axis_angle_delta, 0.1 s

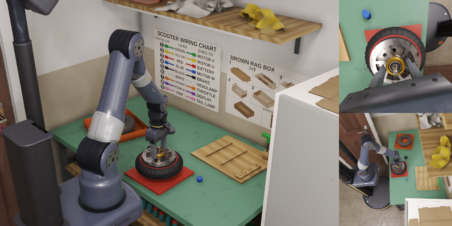R 420 104 112, 0 0 -100, -98 -21 0, 58. Base. Camera -595 -1011 1060, 62 64 -45, 72 -70 -1

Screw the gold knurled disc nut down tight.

position: 0.1 0.0 -0.1; rotation: 0.00 0.00 1.00 29.0
base: 0.0 0.0 0.0
